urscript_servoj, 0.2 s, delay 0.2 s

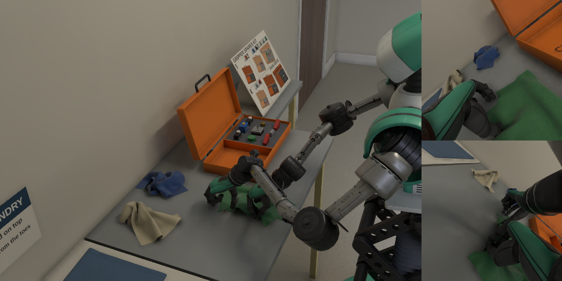R joints 63 -3 -86 82 20 -86 84, 445 169 816, 0 0 -100, 100 4 0, 0, tips 16 48 120, 23 56 125, 2 51 122, -10 43 56, -22 42 51. L joints 45 35 -51 94 23 -68 49, 582 156 816, 3 -1 -100, -100 -5 -3, 50, tips 14 -11 125, 24 -75 125, 6 -77 125, -10 -40 66, -21 -39 60. Torso joints 260. Base. Camera 12 1314 1838, 39 -76 -51, -90 -42 -6
servoj([1.1043, -0.0567, -1.5075, 1.4369, 0.3514, -1.4943, 1.4584]) # right
rq_move(255) # right
set_thumb([0.016, 0.048, 0.120]) # right
set_index([0.023, 0.056, 0.125]) # right
set_middle([0.002, 0.051, 0.122]) # right
set_ring([-0.010, 0.043, 0.056]) # right
set_little([-0.022, 0.042, 0.051]) # right
servoj([0.7876, 0.6171, -0.8847, 1.6388, 0.3988, -1.1864, 0.8598]) # left
rq_move(122) # left
set_thumb([0.014, -0.011, 0.125]) # left
set_index([0.024, -0.075, 0.125]) # left
set_middle([0.006, -0.077, 0.125]) # left
set_ring([-0.010, -0.040, 0.066]) # left
set_little([-0.021, -0.039, 0.060]) # left
set_torso([0.260])
set_base([0.000, 0.000, 0.0000])

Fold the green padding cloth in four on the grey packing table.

servoj([1.1046, -0.0577, -1.5072, 1.4341, 0.3522, -1.4929, 1.4574]) # right
set_thumb([0.020, 0.072, 0.106]) # right
set_index([0.020, 0.039, 0.117]) # right
set_middle([0.005, 0.041, 0.116]) # right
set_ring([-0.011, 0.042, 0.056]) # right
set_little([-0.021, 0.041, 0.051]) # right
servoj([0.8094, 0.5871, -0.8867, 1.5776, 0.3975, -1.1619, 0.8392]) # left
rq_move(141) # left
set_thumb([0.016, -0.018, 0.125]) # left
set_index([0.023, -0.075, 0.125]) # left
set_middle([0.006, -0.075, 0.125]) # left
set_little([-0.021, -0.039, 0.059]) # left
set_base([0.000, 0.000, -0.0001])
